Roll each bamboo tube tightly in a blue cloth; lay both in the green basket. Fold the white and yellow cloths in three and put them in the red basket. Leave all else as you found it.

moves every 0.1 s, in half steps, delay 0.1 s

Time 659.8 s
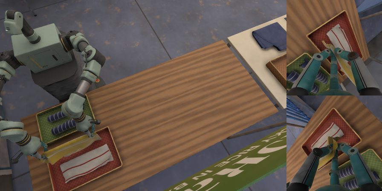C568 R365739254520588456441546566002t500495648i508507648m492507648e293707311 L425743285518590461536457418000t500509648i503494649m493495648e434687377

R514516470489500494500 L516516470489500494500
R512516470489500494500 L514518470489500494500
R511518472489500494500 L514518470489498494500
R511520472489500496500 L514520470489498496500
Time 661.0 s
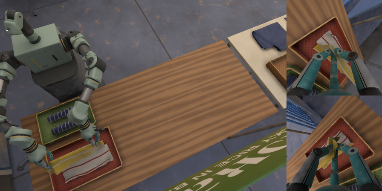C568 R371746243525580445443558559002t500495648i508507648m492507648e297716310 L431750273523583449534444424000t500509648i503494649m493495648e434696372

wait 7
R500502498498500500500 L502502498498500500500
R503508494496500497500 L503506494496500497500
R506514489494500497500 L506512489494498497500
R507520485493500497500 L509514485493498497500
R508522481491500496500 L510518481491498496500
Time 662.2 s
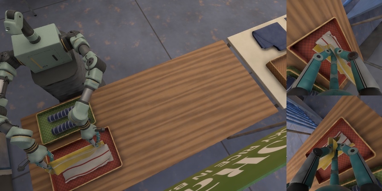C568 R371748242525579444444559558002t500495648i508507648m492507648e297717310 L431751272523582448533443425000t500509648i503494649m493495648e434696372

R510526480491500496500 L512518480489500496500
R512528478489500496500 L512522480489500496500
R513528476489500496500 L514522478489500496500
R513528476489500496500 L514522478489500496500
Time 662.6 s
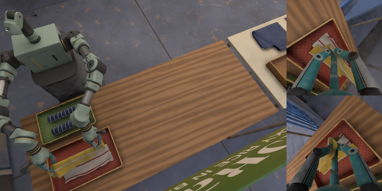C568 R373752238526576441445562556002t500495648i508507648m492507648e298721310 L433755268525579444532439428000t500509648i503494649m493495648e434700370

R511528476489500496500 L512522478491500494500
R511526476489498496500 L510522478491500494500
R511526476489500494500 L510520478491500494500
R509526475489500494500 L510522478489500496500
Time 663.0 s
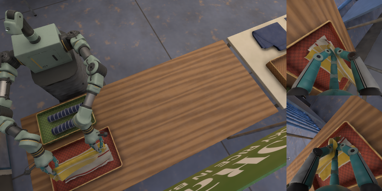C568 R375756234528572437446566552002t500495648i508507648m492507648e300725310 L435758265527576441531435431000t500509648i503494649m493495648e433704369

R511526476489500494500 L510522478489500496500
R511526476489500494500 L512522478489500496500
R511526476489500496500 L510522480491500496500
R510522478489500496500 L512518480491500496500
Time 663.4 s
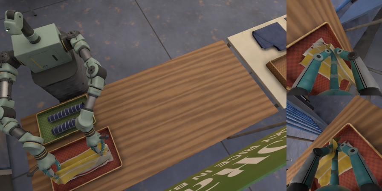C568 R377761229530567433449571548002t500495648i508507648m492507648e302728310 L437762260529571436529430435000t500509648i503494649m493495648e432708367

R510518480489500496500 L509518483493500497500
R507516483 L509512485493500497500
R504512489493500497500 L506510491494498497500
R501506494
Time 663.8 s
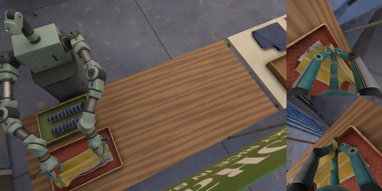C568 R379765225532563429450575544002t500495648i508507648m492507648e305731311 L439765256530568433528427438000t500509648i503494649m493495648e431712365

L500500500
R498498502 L500498502498500500500
hold
L499498504
